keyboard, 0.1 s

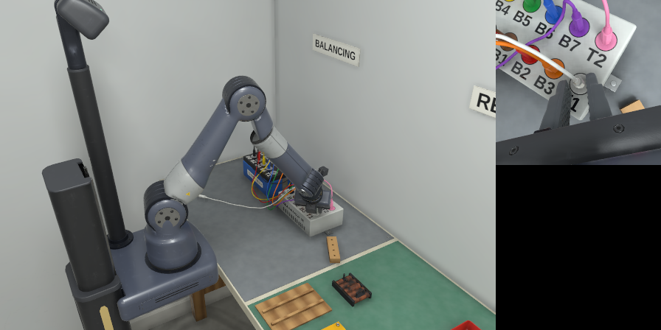R 190 870 1222, 19 82 54, 95 -2 -30, 21. Base. Camera 966, -2 49 87, 100 4 0

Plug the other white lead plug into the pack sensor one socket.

> a1 r12 s3
